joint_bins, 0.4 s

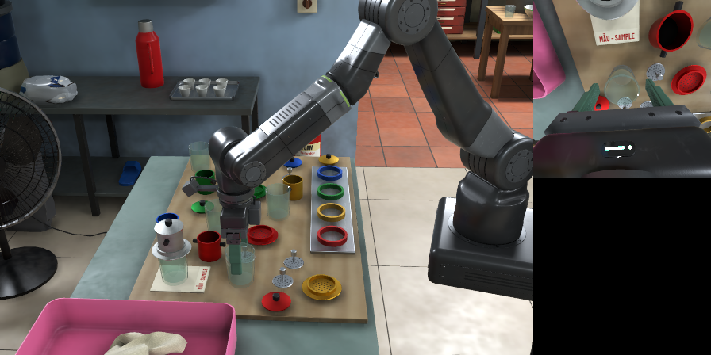R joints -42 47 74 0 58 27, 524 326 77, 0 0 -100, 25 -97 0, 84. Torso joints 485. Base. Camera 151 1195 748, 30 -83 -47, -95 -33 -2

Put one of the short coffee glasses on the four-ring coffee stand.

128 129 128 128 127 128 102 128 128 128 128
